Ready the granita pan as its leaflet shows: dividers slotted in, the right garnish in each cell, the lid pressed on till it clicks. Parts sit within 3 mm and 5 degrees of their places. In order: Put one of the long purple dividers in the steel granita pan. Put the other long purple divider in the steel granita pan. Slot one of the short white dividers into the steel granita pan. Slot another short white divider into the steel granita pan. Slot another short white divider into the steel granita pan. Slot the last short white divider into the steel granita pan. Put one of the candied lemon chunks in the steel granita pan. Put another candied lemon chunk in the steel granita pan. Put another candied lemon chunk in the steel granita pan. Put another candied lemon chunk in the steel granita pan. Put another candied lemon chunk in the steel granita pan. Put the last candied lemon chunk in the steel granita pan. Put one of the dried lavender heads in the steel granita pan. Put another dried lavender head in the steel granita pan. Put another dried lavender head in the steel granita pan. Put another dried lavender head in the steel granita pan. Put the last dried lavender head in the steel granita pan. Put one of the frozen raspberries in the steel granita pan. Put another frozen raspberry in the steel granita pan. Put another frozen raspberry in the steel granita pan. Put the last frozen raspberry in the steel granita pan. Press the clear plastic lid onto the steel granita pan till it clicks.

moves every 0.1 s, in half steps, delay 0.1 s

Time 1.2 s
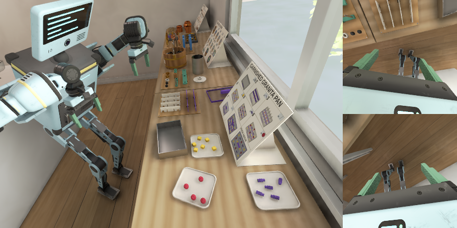C537 R394621406500600500454500411110e343578349 L445609489500600500454500411110e440570564

hold
B503501505
B512503516
B524506532
B535509547
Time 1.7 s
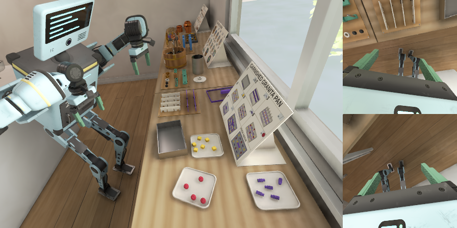C537 R399621408500600500457500410110e348578349 L447609492500600500457500410110e440570566

B543512558
B548513565
B550514569
B548514568
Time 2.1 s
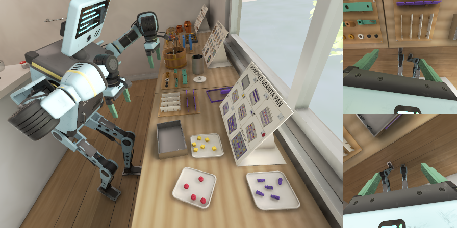C537 R433621420500600500474500403110e389578352 L465609511500600500474500403110e444570582

B545513563
B539511553
B530508541
B518505526
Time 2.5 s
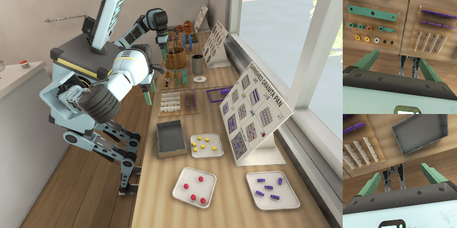C537 R464622438499600500492500400110e435578364 L478609534499600500492500400110e444570600

B507502511
hold
hold
hold
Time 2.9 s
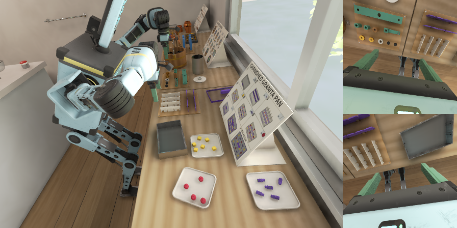C537 R467621442500600500495500400110e445578369 L479609538500600500495500400110e443570605

hold
hold
hold
hold
R508504511500510500500 L489500519
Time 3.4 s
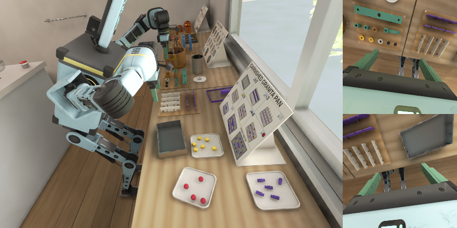C537 R468621441500600500495500400110e445578369 L479609538499600500495500400110e443570604

R520508527500524500460 L478500539
R532514547500540500460 L465500562
R544518563500554500460 L457500575
R554522574500564500460e542490573 L464502566
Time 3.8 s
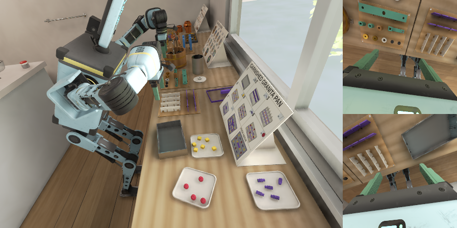C537 R472623447500600500477500403094e449577374 L475609545500600500495500400110e437573611

R559524581500570500460e541490581 L475502547
R559524581500572500460e538496584 L487500522
R559526581500572498471e534502586
R559530579502570498500e530508587
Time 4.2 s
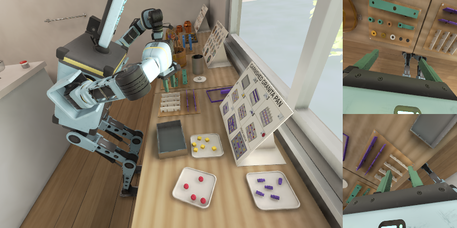C537 R484628464499600499432499427037e459576392 L469609556500600500495500400110e429577618

R558534577502568498500e526512589
R554540574500566498500e520516586
R549546570500560498500e516520585 L500500500500500498500
R542558559502552500500
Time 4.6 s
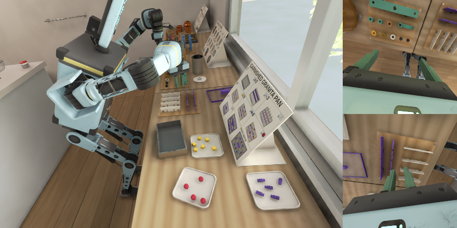C537 R497636481499600499404499470022e465578411 L469609556500600500495500400110e429577618

R534564545502542500500
R522560527500526498500
R510550514500510498500 L500500500
R503528505
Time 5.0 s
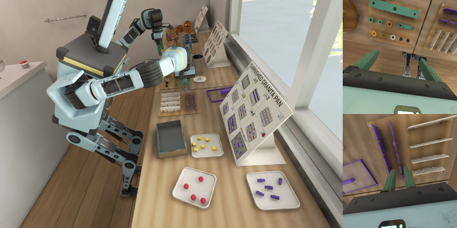C537 R505649491499600500400499501022e467586424 L469609556500600500495500400110e429577618

R502508500
hold
hold
R498514500500502500500
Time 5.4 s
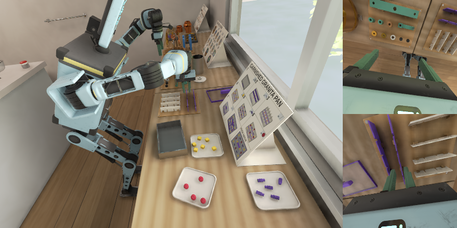C537 R505652491500600500400500502022e467588425 L469609556500600500495500400110e429577618

R496530501
R496540501
R498542502
R500538500
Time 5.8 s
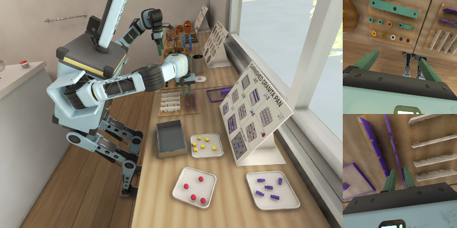C537 R504659491500600500400500503022e468591425 L469609556500600500495500400110e429577618

R500530500
hold
R500504500
R500500500
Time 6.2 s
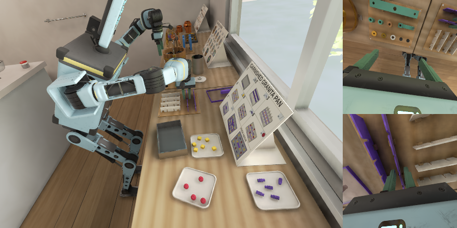C537 R504664491500600500400500503022e468594425 L469609556500600500495500400110e429578618

hold
R500500500500500500494
hold
R500500500500500500494
hold
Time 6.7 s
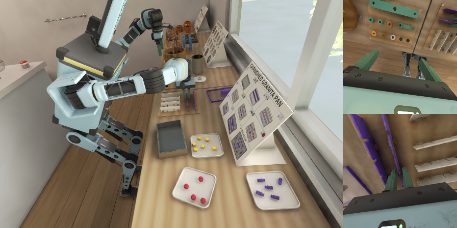C537 R504664492500600500400500503016e468594425 L469609556500600500495500400110e429577618

R500500500500500500497
hold
R500500500500500500497
hold
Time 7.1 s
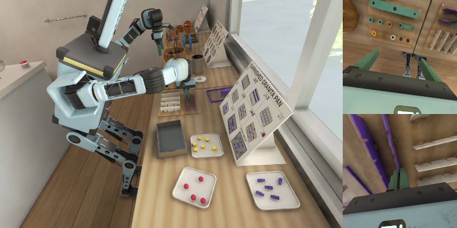C537 R504664492500600500400500503004e468594425 L469609556500600500495500400110e429577618

R500496500
R500480500
R500462500
R500448500500500500504
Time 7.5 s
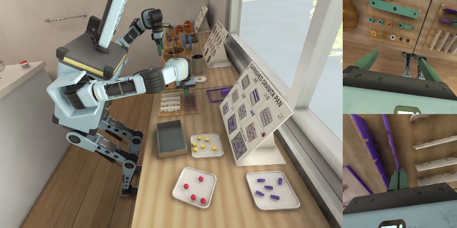C537 R504663491500600500400500503002e468593425 L469609556500600500495500400110e429578618

R499444494
R492454469
R483470437500498500500
R478482414498496500500
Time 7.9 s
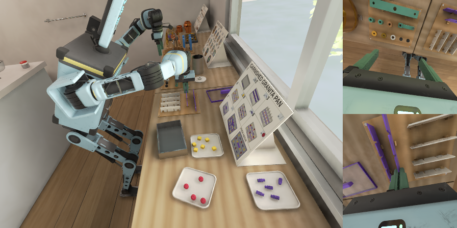C537 R504652489500600500400500503003e467587421 L469609556500600500495500400110e429577618

R473492403498494500500e483478405
R472496399498494500500
R472496397498496502500
R474498397498496502500
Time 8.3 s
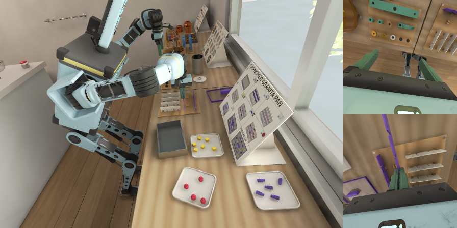C537 R498649468501600499400501499003e463583400 L469609556500600500495500400110e429578618

R474498399498494502500
R474496399496494501500e456492415
R474496399496496499500e449494416
R474498399498496500500e445500419
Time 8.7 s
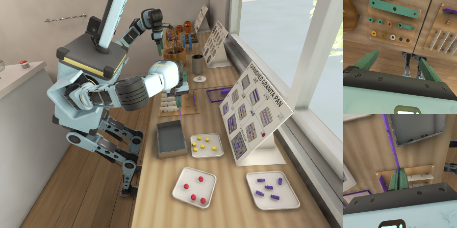C537 R491648443501600497400501495003e452582376 L469609556500600500495500400110e429577618

R474498399498496502500
R475498404498496502500
R477502410498496500500
R482510431498496500500
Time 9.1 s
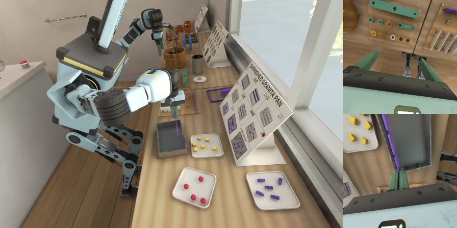C537 R486648424501600497400500492003e442583363 L469609556500600500495500400110e429578618

R490516456
R495512479
R499504496498500500500
hold
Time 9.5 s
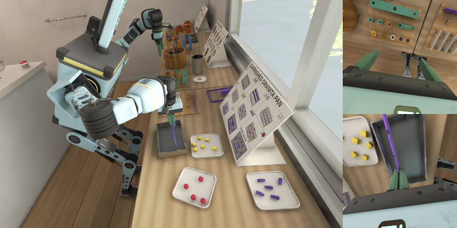C537 R483650413501600496400500490003e434586356 L469609556500600500495500400110e429578618

R500500500
hold
hold
R502516500e504502503
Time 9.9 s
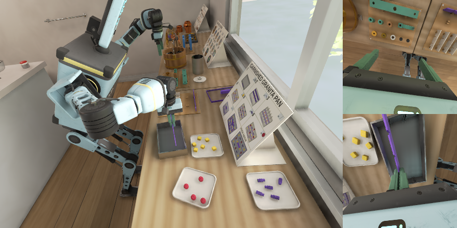C537 R483650413501600495400501490003e434586356 L469609556500600500495500400110e429578618

R504530501500500502500e507502505
R502530502e506504503
R500518502e504510501
R499510506e502504500
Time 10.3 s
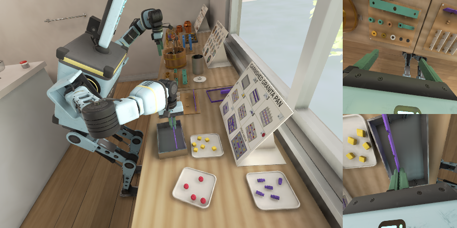C537 R483655413500600495400499490003e435587357 L469609556500600500495500400110e429578618

R499506506502500500500 Le498498500
R499506504506500501500
R502506500510500499500
R500516498
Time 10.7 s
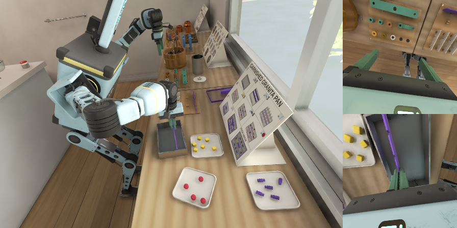C537 R483657414500600497400500490003e436587357 L469609556501600500495500400110e428577618

R500516498
R500520500
R500524500
R500522500
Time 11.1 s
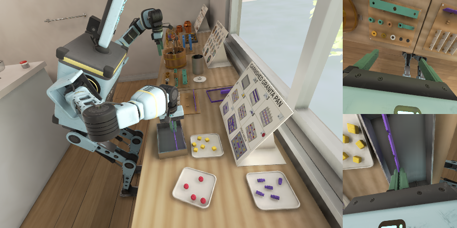C537 R483661414500600500400500490003e435590356 L469609556500600500495500400110e428577618

R500518500
R500514500502500500500
R500512500
hold
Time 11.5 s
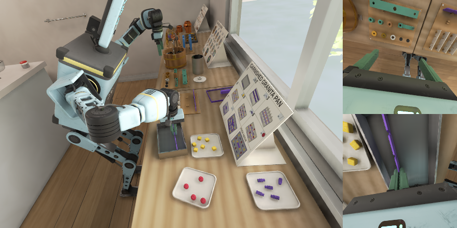C537 R483665414500600500400500490003e435591356 L469609556500600500495500400110e428577618

hold
hold
R498506500500500502520
hold
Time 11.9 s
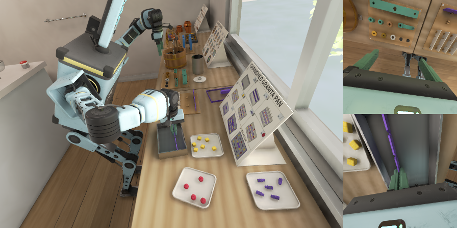C537 R483665414500600500400500490003e435592356 L469609556500600500495500400110e428577618

R500504500500500500500
hold
R500492500
R500478498
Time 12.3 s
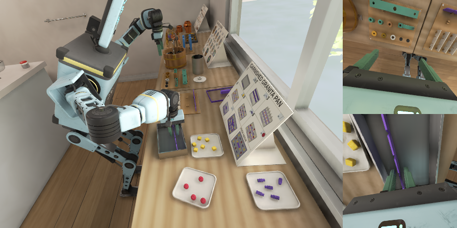C537 R483666414500600500400500490023e436592356 L469609556500600500495500400110e428577618

R500464498
R500456500
R508456517
R520464547500502500500
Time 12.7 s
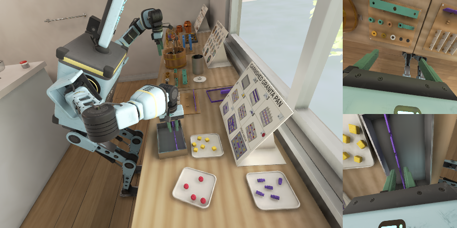C537 R483658414500600501400500490023e434590355 L469609556500600500495500400110e428577618

R530474575500504500500
R537486592500504500500e567484570
R540492599500504500500e567484580
R540492601500506500500e564488588
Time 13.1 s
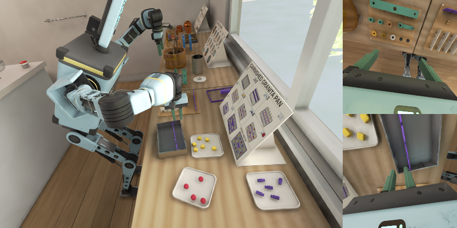C537 R491653431500600500400500493023e445586366 L469609556500600500495500400110e428577618

R540492601500506500500
R540494599500504500500
R540496599500504500500
R540494601500506498500
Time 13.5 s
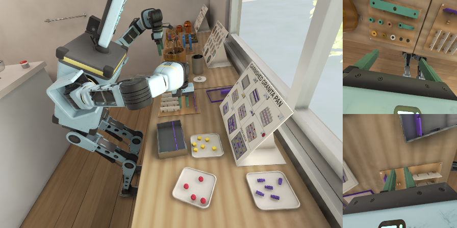C537 R500651453499600500400499497023e458585386 L469609556500600500495500400110e428577618

R540492601
R540492599500504500500e523502606
R541494597500506500500
R539498592
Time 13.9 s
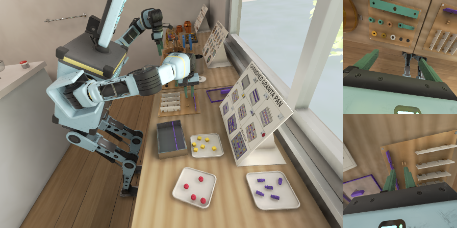C537 R509649475499600500400499500023e466586409 L469609556500600500495500400110e428577618

R533506577502502498500
R524512556502502498500
R514512530500502498500
R507508511
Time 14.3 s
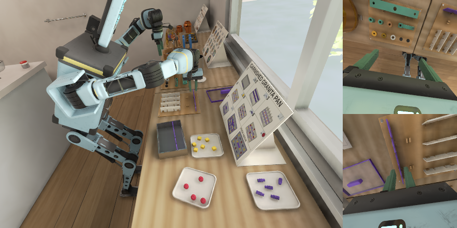C537 R515651491499600500400499503023e467589429 L469609556500600500495500400110e428577618

hold
hold
hold
R500516500
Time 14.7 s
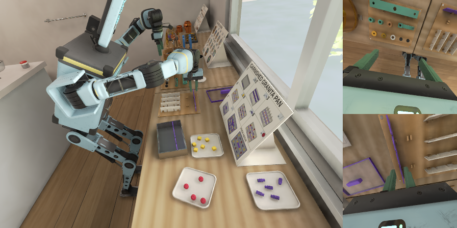C537 R516652491499600500400499503023e467590431 L469609556500600500495500400110e428577618

R500532500
R500544500500502500500
R500546500
R500540500
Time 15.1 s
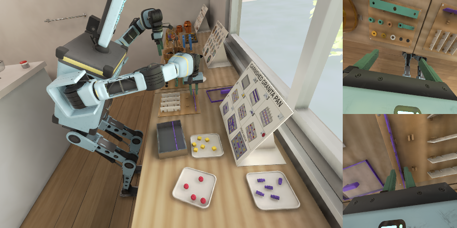C537 R516659491500600500400500504023e467593432 L469609556500600500495500400110e428577618

R500532500500500498500
R500518500
hold
hold
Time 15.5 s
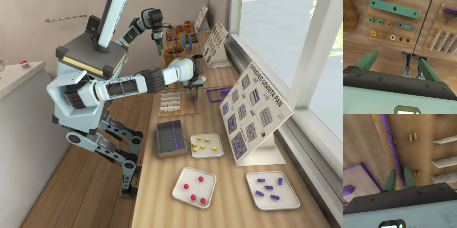C537 R516664491501600500400501504023e467597432 L469609556500600500495500400110e428577618

hold
R500500500500500500494
hold
R500500500500500500494
hold
